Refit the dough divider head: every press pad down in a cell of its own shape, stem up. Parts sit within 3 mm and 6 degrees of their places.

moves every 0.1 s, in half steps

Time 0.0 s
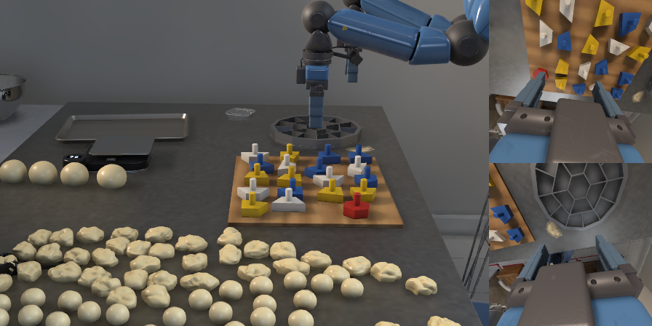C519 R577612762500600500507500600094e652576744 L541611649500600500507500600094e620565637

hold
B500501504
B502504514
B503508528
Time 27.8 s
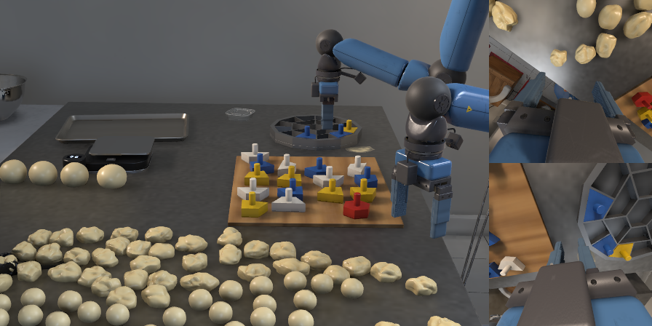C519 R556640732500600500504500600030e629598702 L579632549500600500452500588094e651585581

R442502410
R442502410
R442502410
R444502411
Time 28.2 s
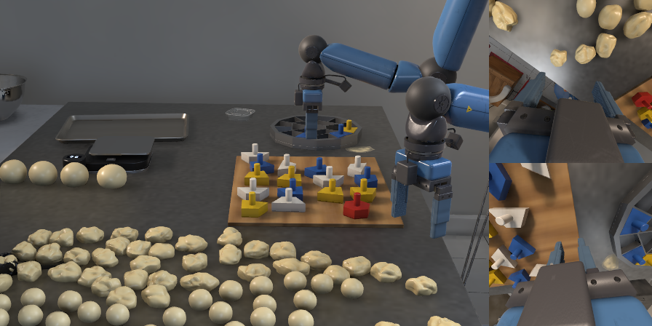C519 R544641712500600500504500600030e621596700 L579632549500600500452500588094e651585581

R442502410
R442500410
R446500412
R457502433
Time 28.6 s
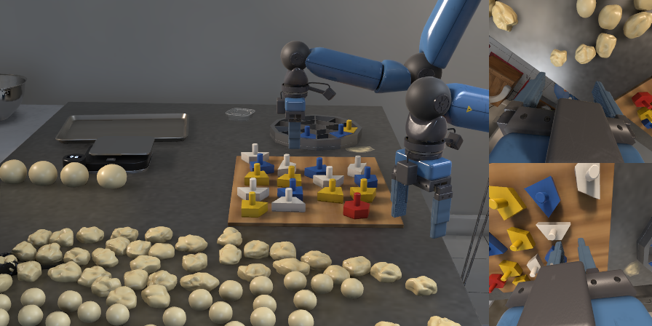C519 R531641692500600500504500600030e610593695 L579632549500600500452500588094e651585581

R472502457
R487500479
L502498501
hold
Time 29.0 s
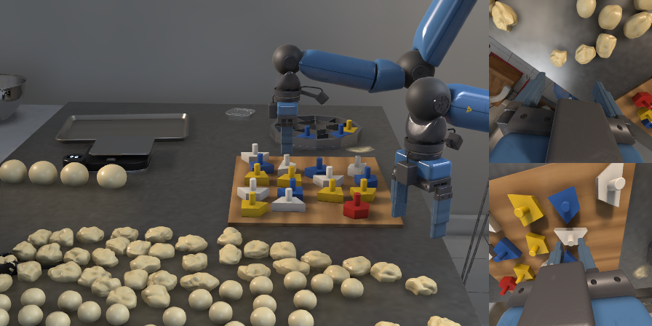C519 R527642686500600500504500600030e607591693 L579632549500600500452500588094e651585581

hold
R500516500
R499532497
R499534497
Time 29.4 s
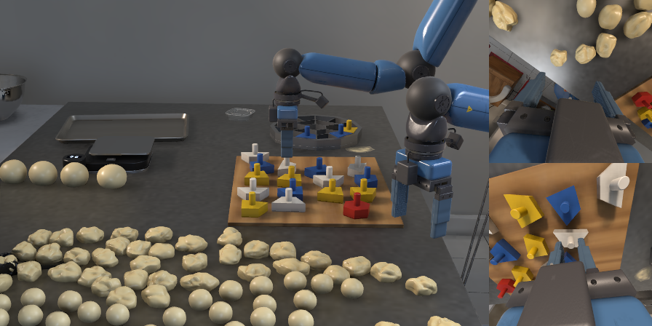C519 R527645686500600500504500600030e607591693 L579632549500600500452500588094e651585581

R500526500499498502477
R502516501
R502508501500500500500
hold
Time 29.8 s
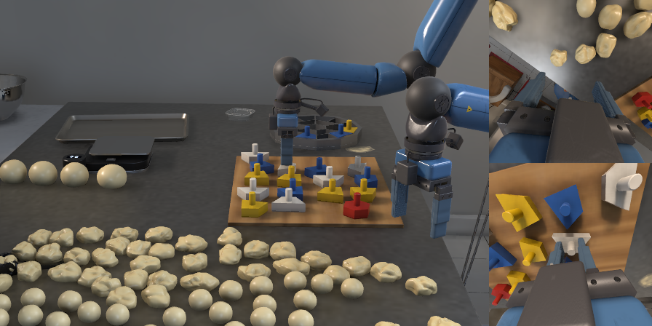C519 R527650686500600499503501600024e607591693 L579632549500600500452500588094e651585581

hold
hold
hold
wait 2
R500470500
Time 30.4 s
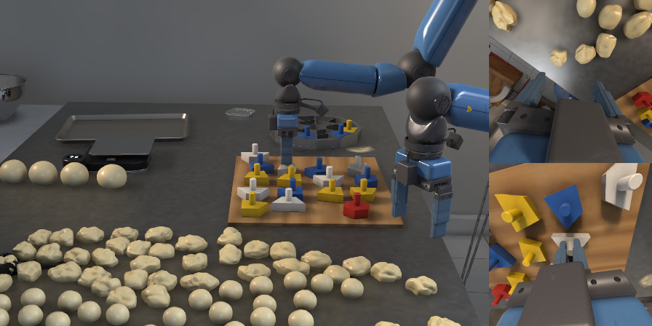C519 R527650686500600500503500600014e607591693 L579632549500600500452500588094e651585581

R499442502
R501434510
R504438525
R508456555500498500500
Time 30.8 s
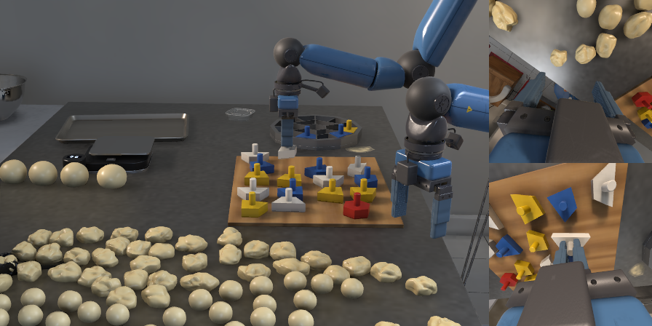C519 R528637688499600499503501600014e607591694 L579632548500600500452500588094e651585581

R511478582500496500500
R515494596500494500500
R516500598
R515500596501496498500
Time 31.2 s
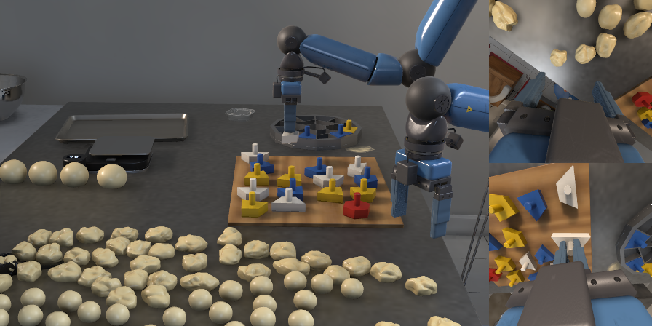C519 R531634708499600499500501600014e609592700 L579632549500600500452500588094e651585581

R514498597503494499500
R514498597502494501500
R514500597500496500500
R516500598500496500500
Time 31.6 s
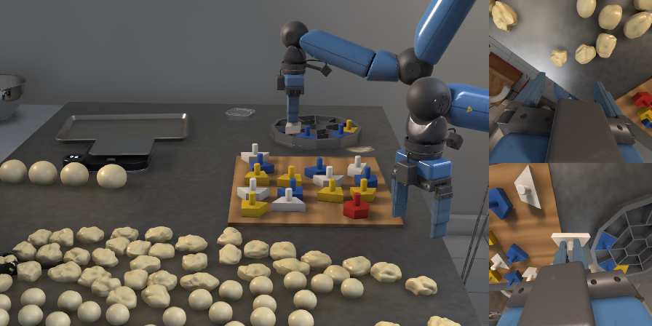C519 R534634730500600499496501600014e609591707 L579632548500600500452500588094e651585581

R514500597502494501500
R514498597
R515498596501496498500
R515498596500494500500
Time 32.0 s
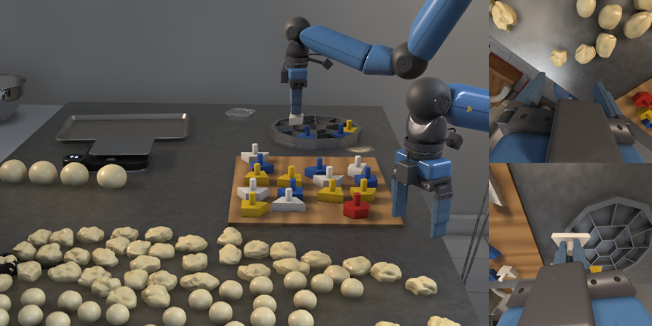C519 R537634751500600499492501600014e607589716 L579632549500600500452500588094e651585581

R514498597502494501500
R515498593502496501500
R512502580
R508512555500498500500
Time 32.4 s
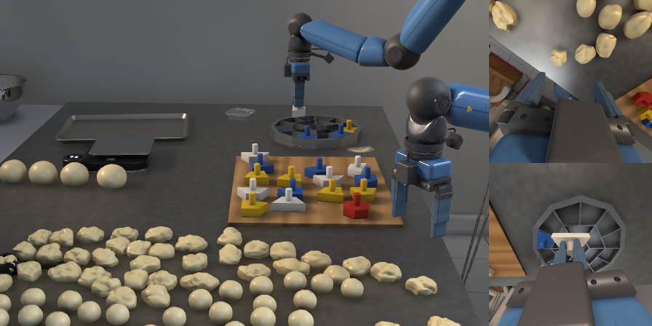C519 R540634772499600499489501599014e604585725 L579632549500600500452500588094e651585581

R505524528
R501536510
R501540503
R500530500
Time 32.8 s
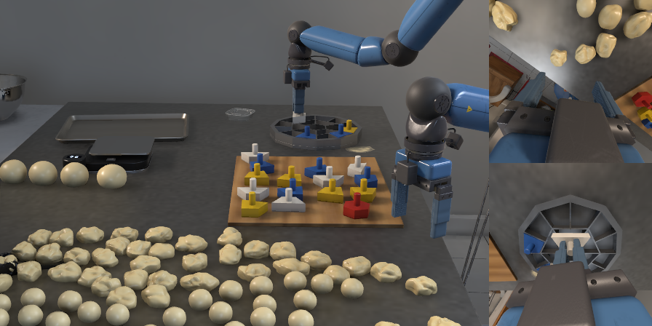C519 R540642776500600499488501599014e604584727 L579632549500600500452500588094e651585581

R501514498
hold
hold
R500498500
hold
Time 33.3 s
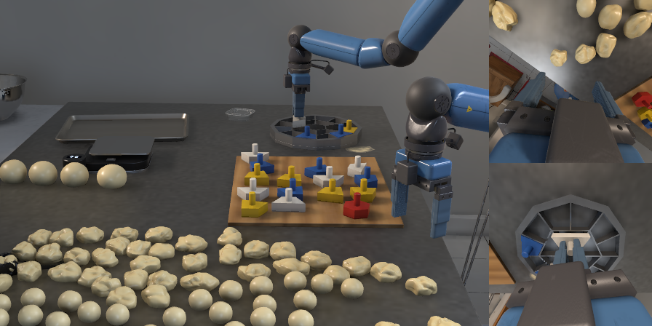C519 R541643775499600499488501599014e604584727 L579632549500600500452500588094e651585581

hold
R500502500500498500500
R500506500
R500508500
R500508500
